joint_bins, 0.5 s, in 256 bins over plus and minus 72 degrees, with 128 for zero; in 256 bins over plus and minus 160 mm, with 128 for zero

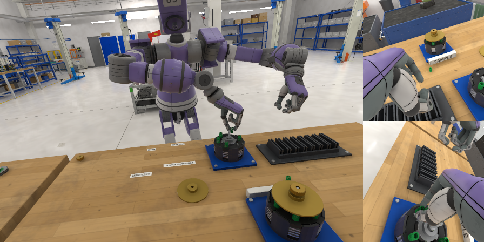R joints 111 20 -103 98 75 -42 20, 473 99 107, 0 0 -100, 42 91 0, 1, tips 15 37 124, 16 60 125, 7 45 63, -10 43 56. L joints 78 67 -53 99 86 -56 23, 539 260 167, -7 -37 -93, -98 18 0, 7, tips 18 -31 106, 18 -63 108, 6 -43 74, -10 -40 66. Torso joints 467. Base. Camera 1045 -217 440, -89 18 -41, 24 97 -9

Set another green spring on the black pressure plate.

125 130 127 130 118 131 133 0 128 128 128 128 128 128 128 128 128 128 128 128 128 128 128 128 128 128 128 18 128 128 128 128 128 128 128 128 128 128 128 128 128 128 128 128
